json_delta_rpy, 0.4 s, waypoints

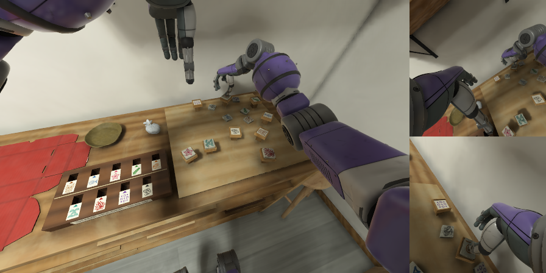R 710 -263 880, 9 5 -99, 87 48 10, 41, tips 15 20 124, 24 75 126, 6 75 125, -10 40 66. L 477 -63 1110, 0 0 -100, -100 0 0, 96, tips 15 12 123, 21 -106 124, 4 -106 125, -13 -107 122. Base. Head -16 50. Camera 178 -21 1230, 62 -18 -77, -28 -96 0

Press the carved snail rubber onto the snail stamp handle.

{"right": {"position": {"x": 0.6, "y": 0.0, "z": 15.1}, "rotation": {"roll": 0.2, "pitch": -0.1, "yaw": 0.1}, "grip": 0.46, "thumb": {"thumb_x": -1.1, "thumb_y": -3.3, "thumb_z": 1.5}, "index": {"index_x": 0.0, "index_y": 0.8, "index_z": 0.5}, "middle": {"middle_x": 0.0, "middle_y": -0.1, "middle_z": 0.0}, "ring": {"ring_x": 0.0, "ring_y": 0.0, "ring_z": 0.1}}, "left": {"position": {"x": 2.7, "y": -0.9, "z": -0.8}, "rotation": {"roll": 0.0, "pitch": 0.1, "yaw": 0.0}}}
